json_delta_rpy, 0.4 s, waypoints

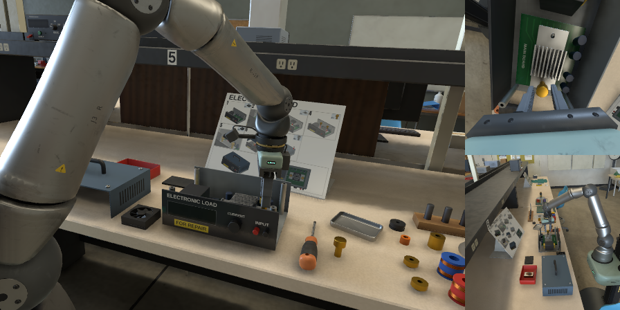R 456 -252 80, 0 0 -100, 96 27 0, 34. Base. Camera -194 -362 388, 91 28 -30, 31 -95 6

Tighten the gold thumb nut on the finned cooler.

{"arm": {"position": {"x": -0.2, "y": -0.3, "z": -0.1}, "rotation": {"roll": 0.0, "pitch": 0.0, "yaw": 17.3}, "grip": 0.00}, "base": {"forward": -0.1, "left": 0.0, "turn_left": 0.0}}
